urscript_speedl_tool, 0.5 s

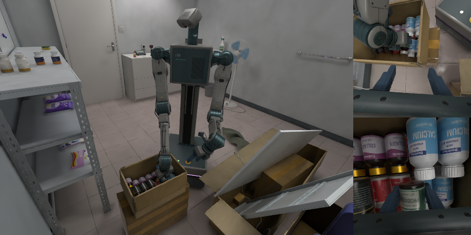R -59 915 807, -6 98 21, 84 -7 54, 46. L 120 690 755, -50 84 20, 79 34 52, 63. Camera 1354, 1 47 88, 100 -3 0

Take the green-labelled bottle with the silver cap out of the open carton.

speedl(in_tool([0.000, 0.000, 0.000, 0.00, 0.00, 0.00]), a=5) # right
rq_move(116) # right
speedl(in_tool([0.000, 0.000, 0.000, 0.00, 0.00, 0.00]), a=5) # left
rq_move(108) # left
